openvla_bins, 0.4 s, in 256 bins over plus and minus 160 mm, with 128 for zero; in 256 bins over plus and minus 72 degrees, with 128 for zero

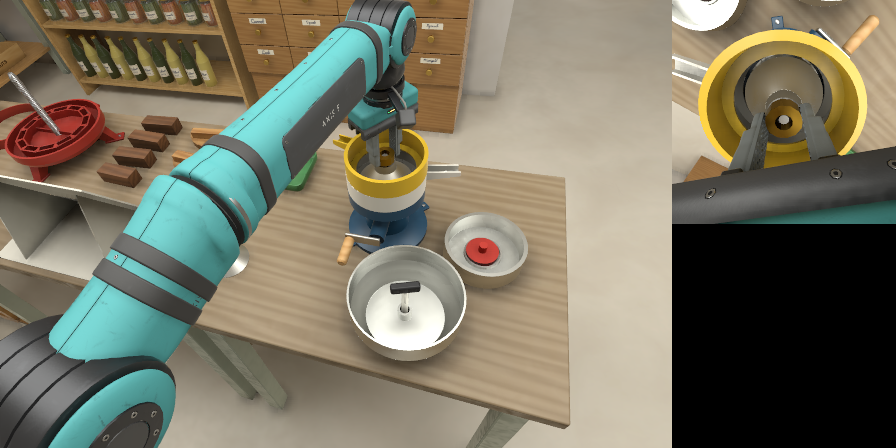R 88 -128 746, 12 62 78, -83 49 -26, 34. Camera 721, -12 -62 -78

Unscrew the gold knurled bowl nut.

128 128 128 119 79 67 0
